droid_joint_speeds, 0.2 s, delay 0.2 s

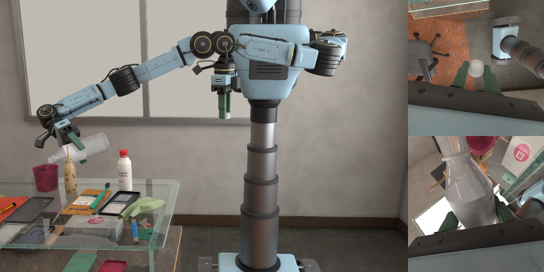R joints 7 66 -9 27 -45 97 -9, 296 -634 106, 52 70 -48, -55 -16 -82, 63. L joints 84 -14 -81 77 82 -100 161, 351 -161 258, 0 2 -100, -94 34 1, 31. Torso joints 392. Camera 1553 -185 493, -97 -3 -25, -3 100 0

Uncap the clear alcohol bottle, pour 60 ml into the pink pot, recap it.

[-1.26, 0.20, 0.65, 0.94, 0.50, -0.79, -0.28, 0.47, 0.00, 0.00, 0.00, 0.00, 0.00, 0.00, -0.01, 0.77, 0.000]
